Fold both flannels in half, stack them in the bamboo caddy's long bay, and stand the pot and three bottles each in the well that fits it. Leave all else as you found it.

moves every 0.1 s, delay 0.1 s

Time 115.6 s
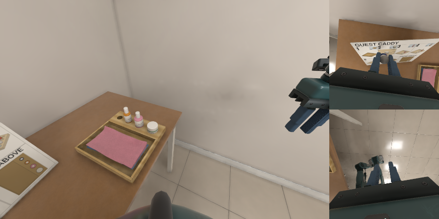C538 R585558303500600500599500486026e633531251 L344541253463590523553500585021e387529178

L527517545501506500500
L528518546500506500500
L528517545500505500500
L528518546500506500500
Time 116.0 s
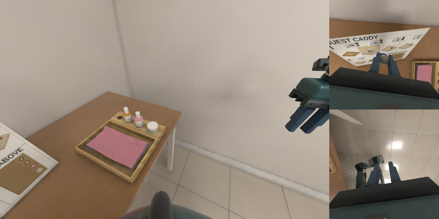C538 R585558303500600500599500486026e633531251 L356548273464590526559501580021e380528187

L528517545500506500500
L528517545501506500500e481508544
L528518546501505499500e482513549
L528518545500505500500e484517551
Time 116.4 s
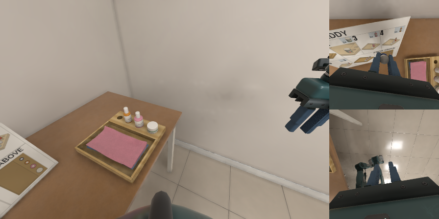C538 R585558303500600500599500486026e633531251 L367556292467590529566500575021e371529204

L528518545500506500500e488521555
L528517545500506500500e493526556
L528518545500505500500
L528518545501505500500
